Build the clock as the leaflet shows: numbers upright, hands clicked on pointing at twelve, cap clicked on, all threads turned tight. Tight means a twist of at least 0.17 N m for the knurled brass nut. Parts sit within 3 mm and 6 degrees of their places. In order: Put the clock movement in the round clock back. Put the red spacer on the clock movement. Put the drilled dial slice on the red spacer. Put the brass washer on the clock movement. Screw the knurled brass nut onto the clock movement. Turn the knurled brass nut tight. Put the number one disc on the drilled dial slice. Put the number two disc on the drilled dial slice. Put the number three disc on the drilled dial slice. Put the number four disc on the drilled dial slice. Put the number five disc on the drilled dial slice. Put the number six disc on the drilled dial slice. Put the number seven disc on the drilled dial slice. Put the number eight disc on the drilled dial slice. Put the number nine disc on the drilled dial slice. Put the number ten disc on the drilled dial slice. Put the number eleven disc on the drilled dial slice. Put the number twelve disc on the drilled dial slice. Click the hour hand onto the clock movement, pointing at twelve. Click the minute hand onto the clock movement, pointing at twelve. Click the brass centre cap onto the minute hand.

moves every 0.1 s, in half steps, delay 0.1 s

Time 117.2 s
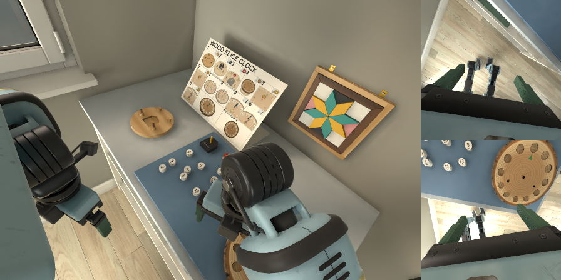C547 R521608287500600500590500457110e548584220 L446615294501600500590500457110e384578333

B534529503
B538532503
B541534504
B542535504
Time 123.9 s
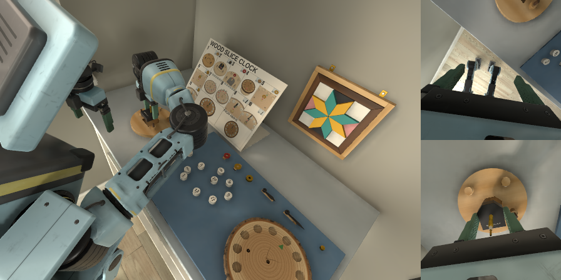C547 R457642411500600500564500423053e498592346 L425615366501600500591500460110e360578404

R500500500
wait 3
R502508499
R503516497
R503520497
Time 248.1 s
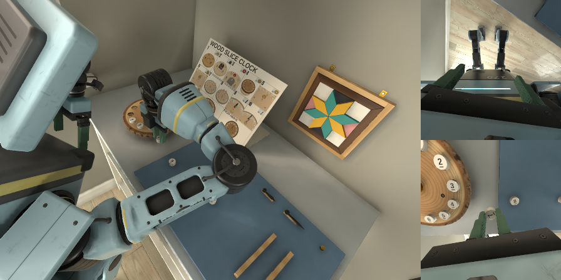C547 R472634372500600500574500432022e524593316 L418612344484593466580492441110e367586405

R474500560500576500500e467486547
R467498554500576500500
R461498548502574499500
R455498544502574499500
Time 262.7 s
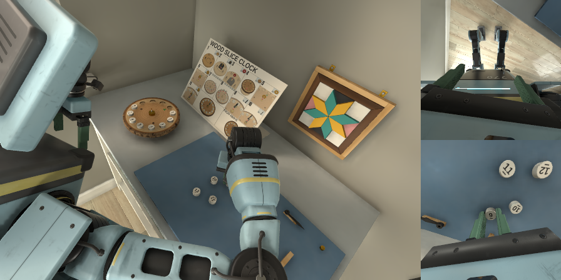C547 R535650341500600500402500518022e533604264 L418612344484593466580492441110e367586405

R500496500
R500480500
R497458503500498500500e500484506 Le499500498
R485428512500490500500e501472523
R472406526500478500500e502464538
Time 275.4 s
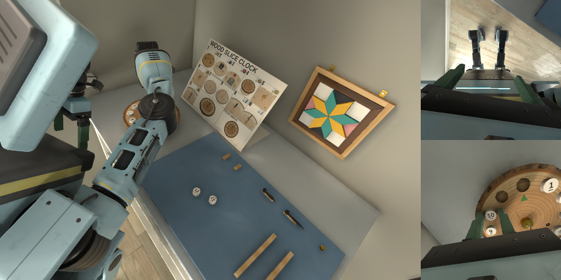C547 R454642431500600500561500420032e477595357 L418612344484593466580492441110e367586405

R500490500
R500474500
R509458484500496500500
R526450457500490500500
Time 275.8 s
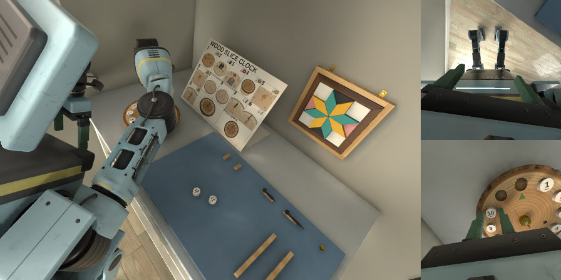C547 R454638431500600500561500421032e476594357 L418612344484593466580492441110e367586405

R544460431500486500500e593470452 Le498500501
R552480415500482500500
R559496406498480501500
R562500400498478501500
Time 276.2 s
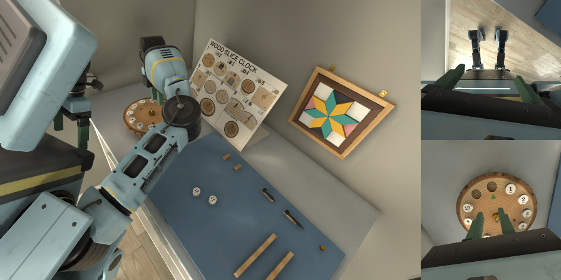C547 R464631415500600501570500428032e494588348 L418612344484593466580492441110e367586405

R566500394498478501500
R567500392498478501500
R567502392498478501500e580508397
R567502392498476501500e568506396
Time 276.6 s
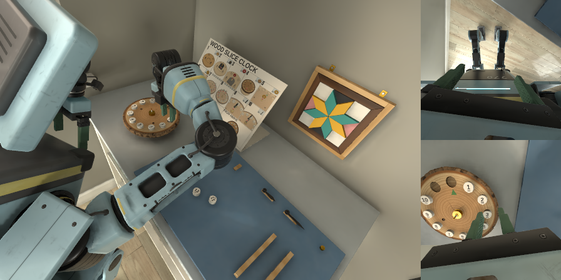C547 R478631393500600501580501440032e515590330 L418612344484593466580492441110e367586405

R566500390498476501500
R566502390498478501500
R565500393498478501500
R567502392497476499500
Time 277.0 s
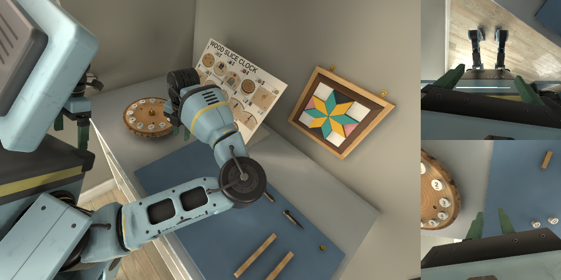C547 R493631370500600501589501455032e528593306 L418612344484593466580492441110e367586405

R567500392498476501500e523520379
R567500392498478501500e512520379
R567502392500478500500e503526376
R565506393500476500500e493530378
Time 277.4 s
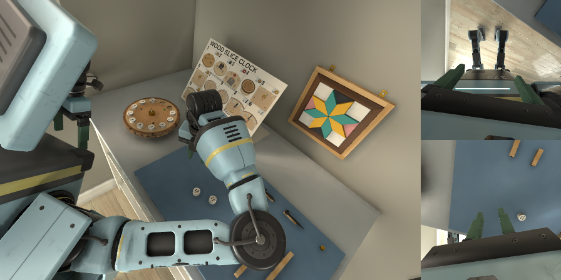C547 R507631346500600501596501471032e533597280 L418612344484593466580492441110e367586405

R562512400498478501500
R550532420497484499500
R536550443499488498500
R519556471
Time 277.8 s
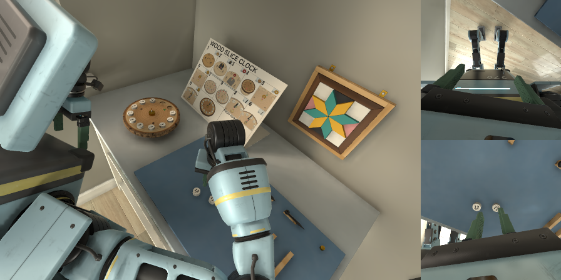C547 R519636327500600501599501485032e531604256 L418612344484593466580492441110e367586405

R508546488
R503526497
hold
hold
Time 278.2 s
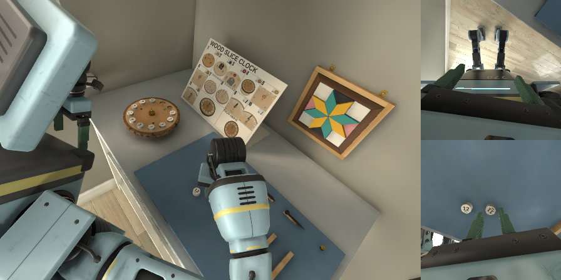C547 R521644324500600501599500486032e529607249 L418612344484593466580492441110e367586405

hold
R500500500500498500500
hold
hold
R498510501
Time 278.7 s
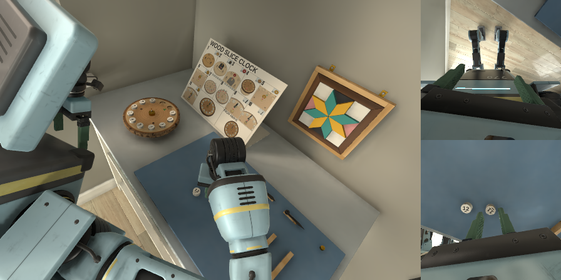C547 R521644324500600501599500487032e528607249 L418612344484593466580492441110e367586405

R498522501
R500528500
R502524499
R500514500
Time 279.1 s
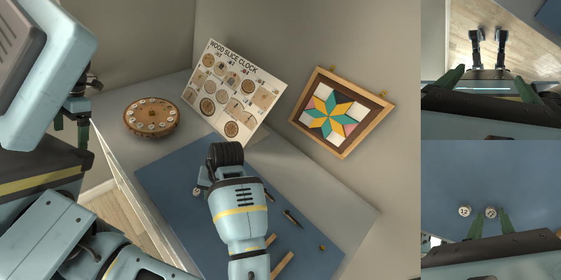C547 R521649324500600500599500487032e528607248 L418612344484593466580492441110e367586405

R500504500500500500467
R500500500
hold
hold
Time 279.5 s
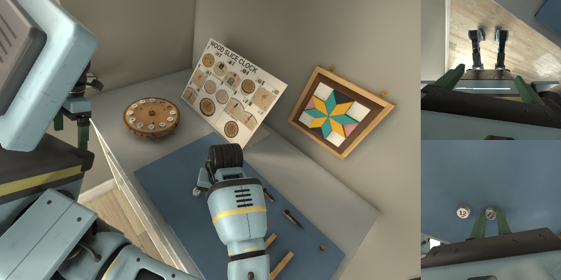C547 R521650324500600500599500487022e528607248 L418612344484593466580492441110e367586405

R500496500
R500480500
R497460503500504500500
R489438521498518501500
R478426543498534501500
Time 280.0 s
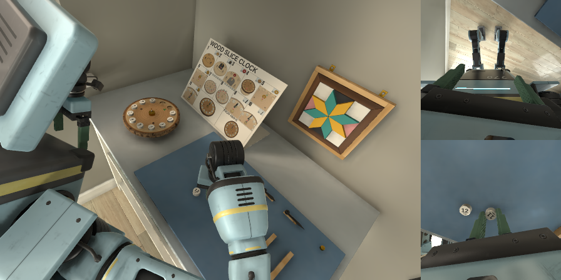C547 R520645324500600501599500486022e528607249 L418612344484593466580492441110e367586405

R463448570500552500500
R454478589500566500500e518470600 Le499500498
R450496597500574500500e512470607
R450498597500576500500e504472604
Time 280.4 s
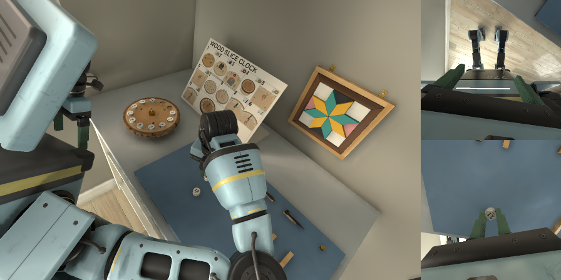C547 R513635338500600500587500451022e533602267 L418612344484593466580492441110e367586405

R448500598500576500500
R448498598502576499500
R448498598502576499500
R450498597503576501500
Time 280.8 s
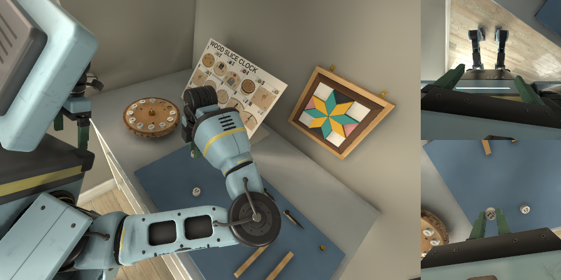C547 R502634360500600500547499412022e532596291 L418612344484593466580492441110e367586405

R450500597503576501500e465474598
R450500597500576500500
R448498598500576500500
R450498597502576499500
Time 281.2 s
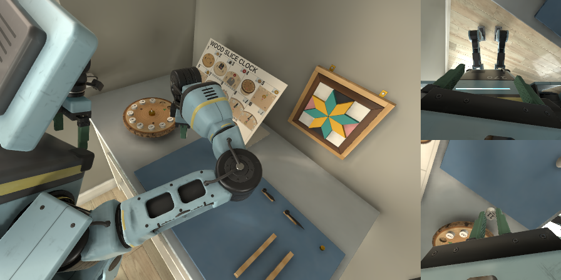C547 R491634381500600500492500400022e525591313 L418611344484593466580492441110e367585405

R450498597502576499500
R450498597502576499500
R450500597502576499500
R450500597502576499500
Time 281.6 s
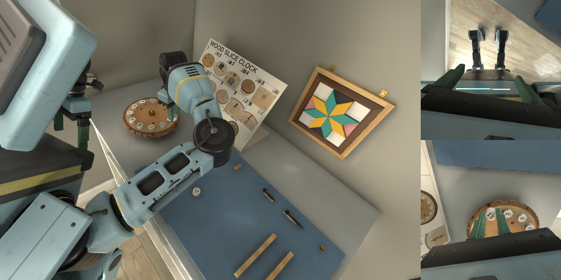C547 R480634402500600500440500420022e512589333 L418612344484593466580492441110e367586405

R451498595500574500500
R454500591502572499500
R463510575502558499500
R475520555502542499500
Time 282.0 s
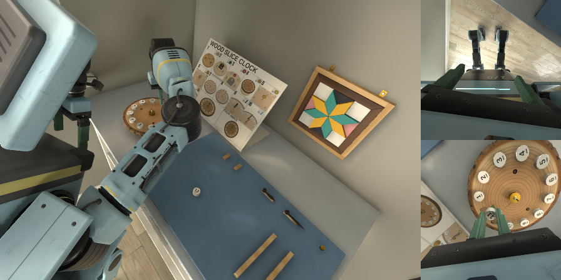C547 R469633422500600499406500465022e491588350 L418612344484593466580492441110e367586405

R488522530502524499500
R498518512
R503510501
hold
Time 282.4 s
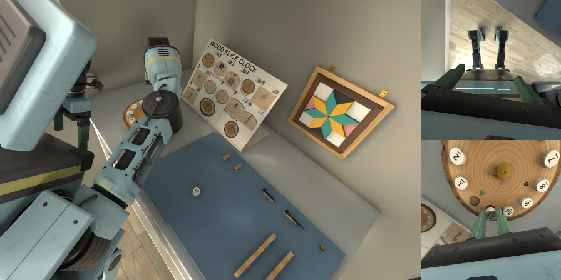C547 R465637430501600500401501484022e480591355 L418612344484593466580492441110e367586405

hold
hold
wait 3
R502504499500502500500
R502510499
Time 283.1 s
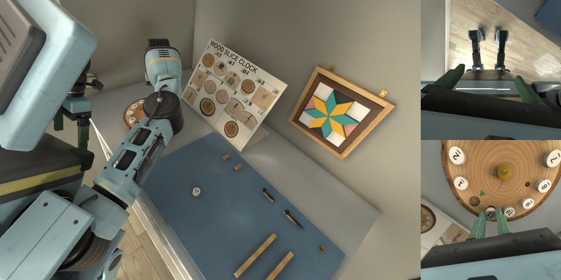C547 R465638430501600500401501484022e481591355 L418612344484593466580492441110e367586405

R500514500
R500512500
R500512500
R500512500
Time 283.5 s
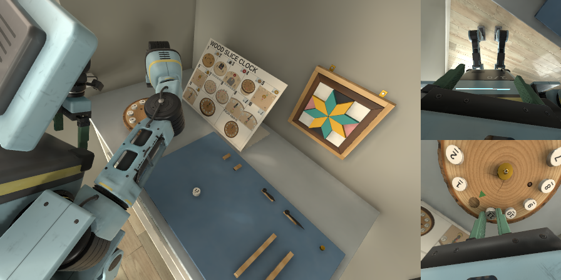C547 R465640430501600500401501485022e482592355 L418612344484593466580492441110e367586405

hold
hold
hold
R500502500500500500510
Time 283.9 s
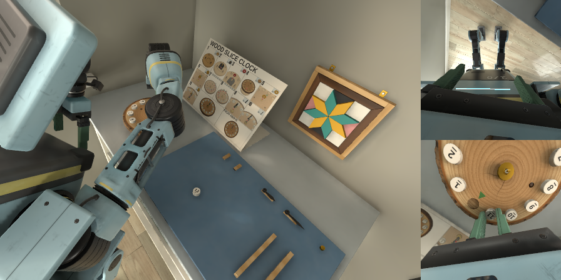C547 R465642430501600500401501485022e482593355 L418612344484593466580492441110e367586405

R500502500500500500509
hold
hold
R500490500
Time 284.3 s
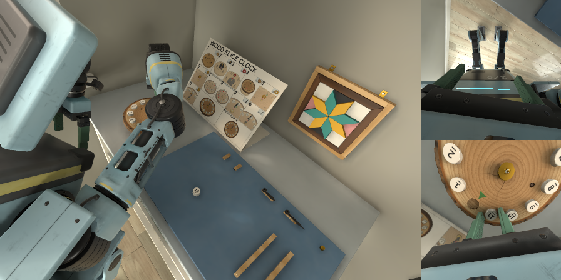C547 R465642430501600500401501485031e482593355 L418612344484593466580492441110e367586405

R500472500
R506464483500496500500
R519468450500492500503e564470462 Le500502500
R536476421500488500500
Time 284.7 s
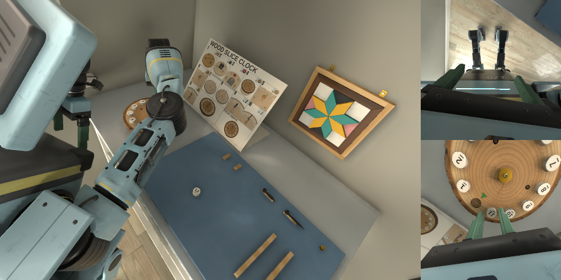C547 R466636427501600500401501483031e483591354 L418612344484593466580492441110e367586405

R543490403500486500500
R545500396499484503500
R546504389499484503500
R549504384498482501500
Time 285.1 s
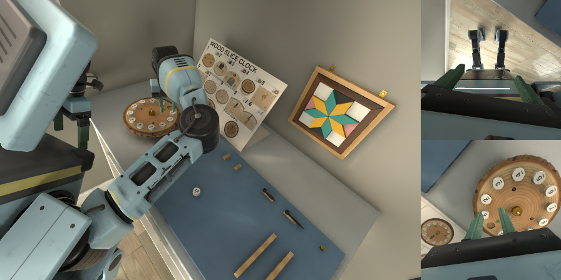C547 R475635406500600501404500472034e505587339 L418612344484593466580492441110e367586405

R550504381498482501500
R550504381498482501500
R550506381498482501500e558510391
R550506381498482501500e549512386
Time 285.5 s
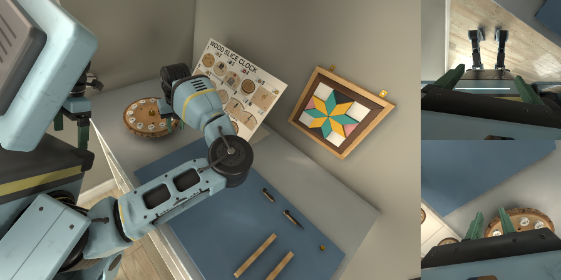C547 R486635381500600501408500460034e522589317 L418612344484593466580492441110e367586405

R550504381498482501500e542520382
R550504381498482501500e532526380
R550504381498482501500e522528375
R550506381498482501500e511532371
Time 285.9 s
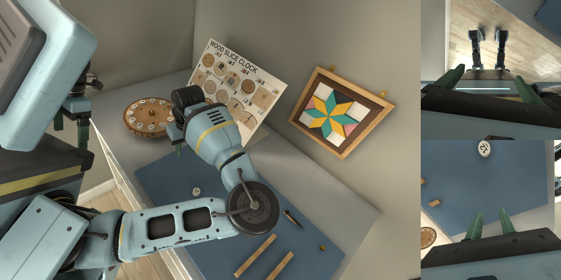C547 R497636355500600501415500448034e532593291 L418612344484593466580492441110e367586405

R549510386498484501500
R543520397497486499500
R529534431497490499500
R515542466498494501500
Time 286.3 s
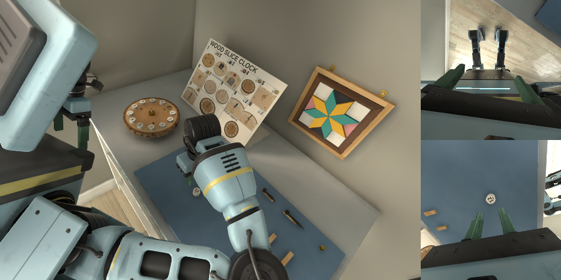C547 R506639333500600501421500439034e532601264 L418612344484593466580492441110e367586405

R506528489
hold
hold
R500500500
hold
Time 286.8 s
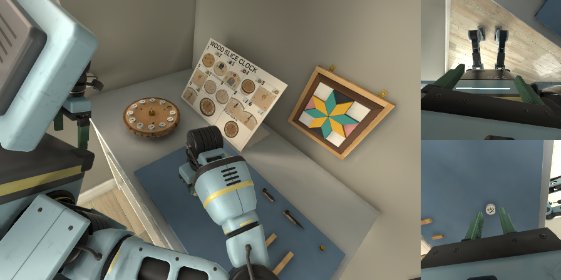C547 R507644330499600500422499437034e531604258 L418612344484593466580492441110e367586405

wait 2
R500512500
R503526501501500497500
R503528501
R500524500500500500500
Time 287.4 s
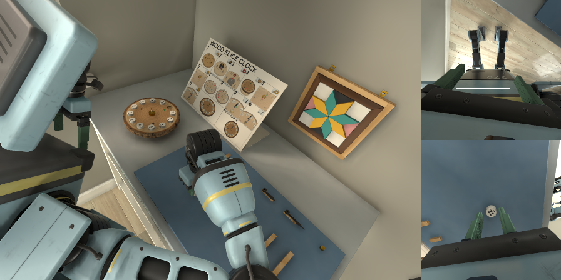C547 R508648330500600500422500437034e531604258 L418612344484593466580492441110e367586405

hold
R500504500500500500465
hold
hold
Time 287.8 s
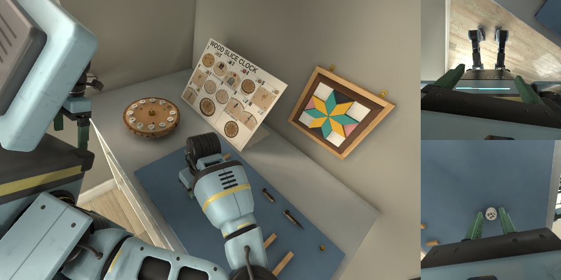C547 R508650330500600500422500437028e531605258 L418612344484593466580492441110e367586405

hold
R500498500
R500482500
R498460505
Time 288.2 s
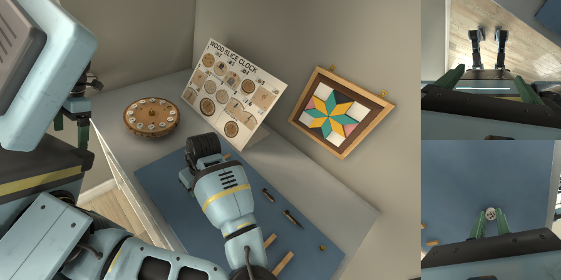C547 R508649330500600500422500437022e531605258 L418612344484593466580492441110e367586405

R491436525500502500500
R482424552500506500500
R469446585500510500500e508452602
R460478611500512500500
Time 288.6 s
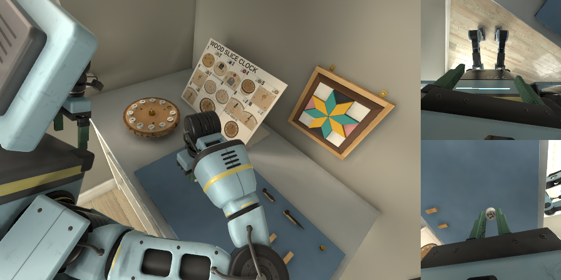C547 R505636338500600500420500440022e533601266 L418612344484593466580492441110e367586405

R456494623500512500500
R454500623500512500500
R455500625502514499500
R457498625502514499500e461474619
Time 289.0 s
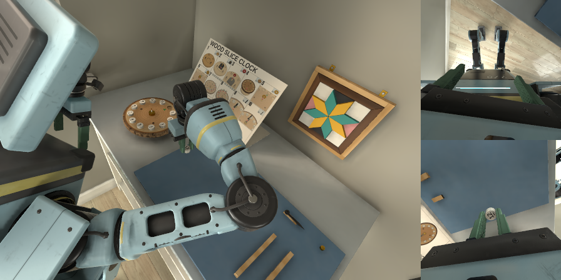C547 R495634364500600499415500447022e531592294 L418612344484593466580492441110e367586405

R457498625503512501500
R455498625503512501500
R456502623502512499500
R456500623502514499500
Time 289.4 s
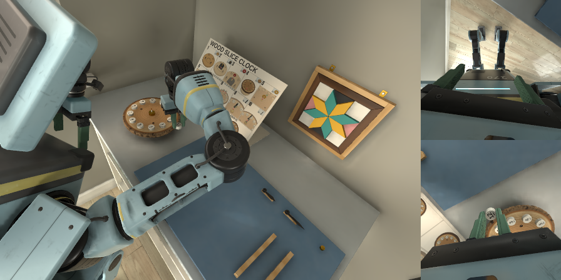C547 R485634391500600499410499456022e521588320 L418612344484593466580492441110e367586405

R458500622502514499500
R460500617502512499500
R468510594502510499500
R478522569502506499500
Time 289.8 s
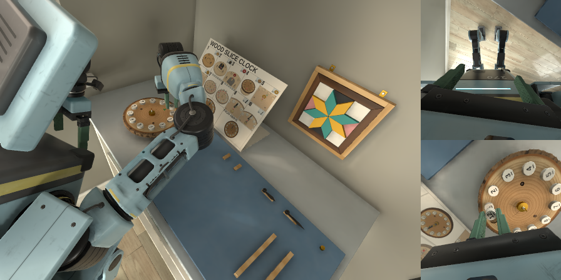C547 R476633417500600499406499465022e502588342 L418612344484593466580492441110e367586405

R489524539
R499520513502502499500
hold
hold
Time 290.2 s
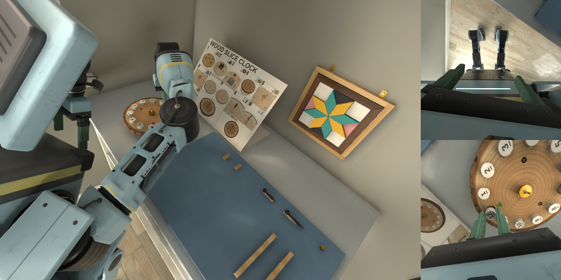C547 R474638424500600500406500467022e492591349 L418612344484593466580492441110e367586405

R503502501
hold
hold
hold
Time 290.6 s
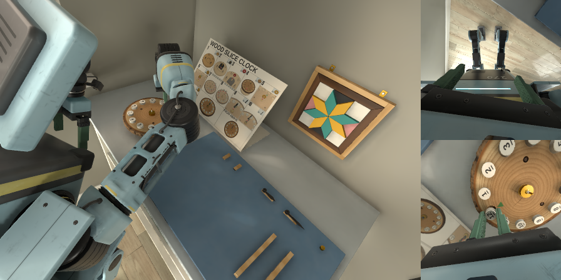C547 R474638424500600500406500467022e493591349 L418612344484593466580492441110e367586405

hold
R498504501
R498506501
R500510500
R500512500
R500512500
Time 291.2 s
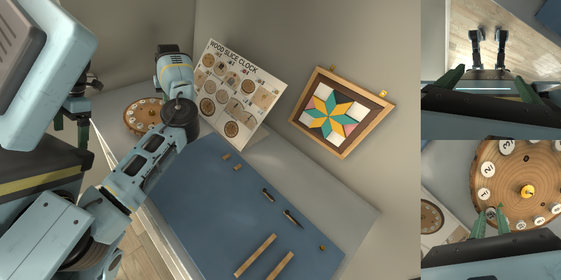C547 R474639424500600500406500467022e493592349 L418612344484593466580492441110e367586405

R500510500
R500510500
R501508502
hold
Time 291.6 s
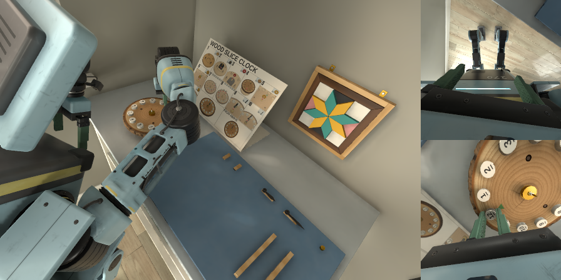C547 R474642424500600500406500467022e493593349 L418612344484593466580492441110e367586405

hold
R500500500500500500510
hold
hold
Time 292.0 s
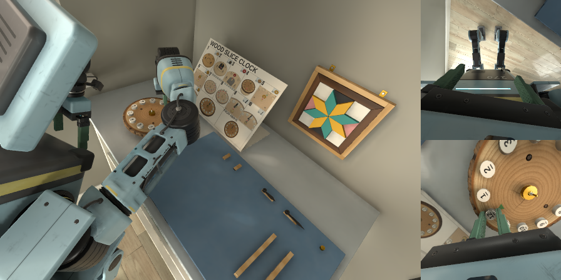C547 R474642424500600500406500467023e493593349 L418612344484593466580492441110e367586405

hold
R500498500
R500484500
R505468496500498500496
R529462471500494500500
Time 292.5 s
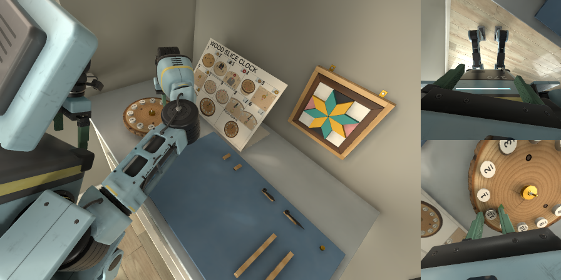C547 R474640424500600500405500467032e493592349 L418612344484593466580492441110e367586405

R561468442500490500500e569476445 Le498500501
R582484420500486500500
R590498413500484500500
R593504409500484500500
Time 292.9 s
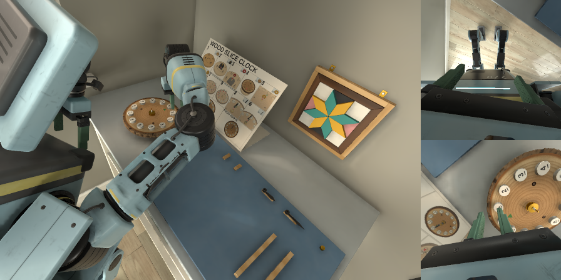C547 R488634410500600500409500459028e510588334 L418612344484593466580492441110e367586405

R593504409500482500500
R593502409500482500500
R594504407498484501500e554508403
R594504407498484501500
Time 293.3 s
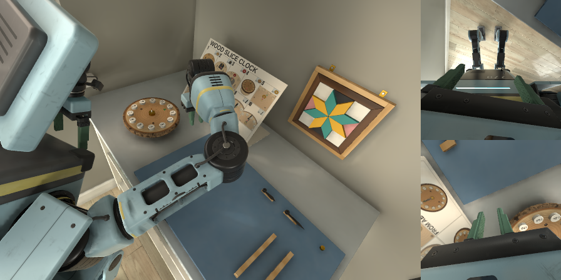C547 R505635393501600501414501449028e522591318 L418612344484593466580492441110e367586405

R592504408498484501500
R593506409500484500500
R593504409500482500500
R593504409498482501500
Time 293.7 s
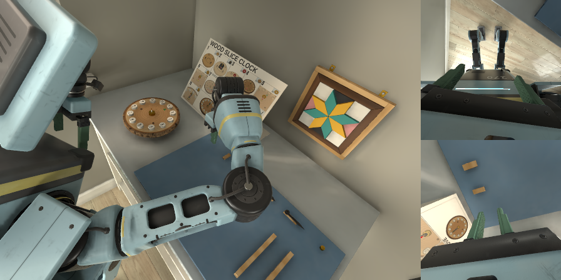C547 R526636373500600501421501439028e531594297 L418612344484593466580492441110e367586405

R593504409497484499500
R593504409499484498500e503512421
R592504408500484500500e501510426
R591508410500484500500
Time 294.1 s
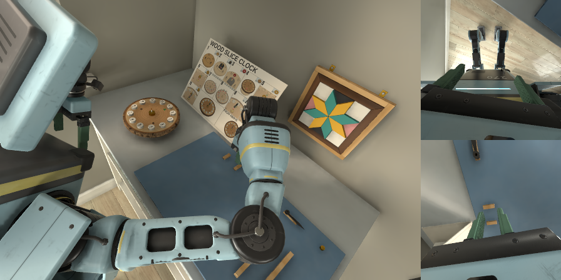C547 R546636353500600500429500429028e533598279 L418612344484593466580492441110e367586405

R584514418500484500500
R558532445499490498500
R530544473499494498500
R511532489
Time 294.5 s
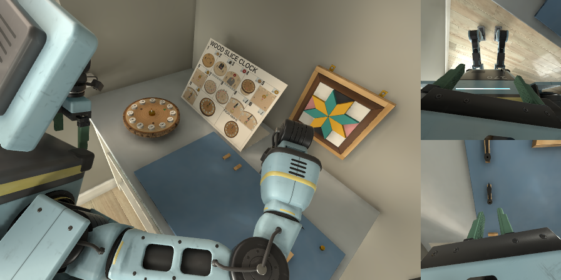C547 R564640337500600501437500422028e533601267 L418612344484593466580492441110e367585405

hold
hold
hold
hold
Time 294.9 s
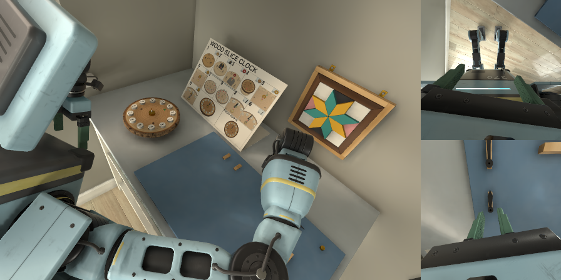C547 R565644335500600500438500421028e533603266 L418612344484593466580492441110e367585405

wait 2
R501512502500494500500
R501526504500488500500
R501530502
R500524500
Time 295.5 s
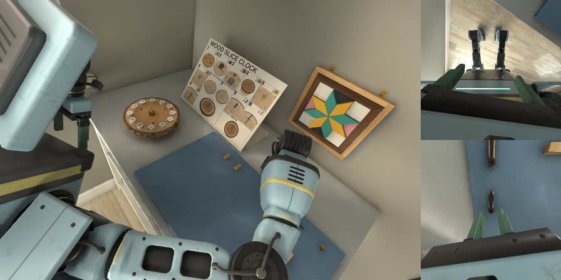C547 R565647336500600500442500419028e533603266 L418612344484593466580492441110e367585405

R500512500
R499504498500498500471
hold
R500500500
